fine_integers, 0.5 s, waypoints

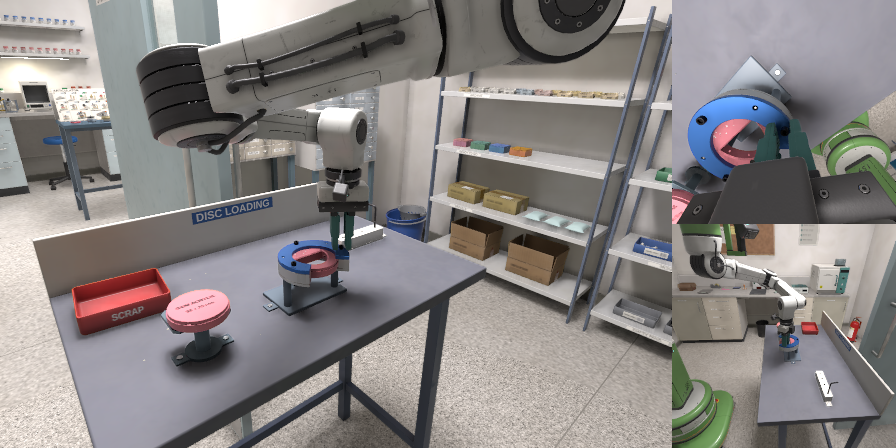R 668 -43 120, 0 0 -100, -55 -84 0, 16. Base. Camera 123 438 441, 71 -61 -36, -64 -76 2
66774,-4257,11971,-30088,8968,-61,1551,0,0,0

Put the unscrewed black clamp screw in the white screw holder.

66706,-4283,11919,-21825,22587,-54,1551,-3,2,1
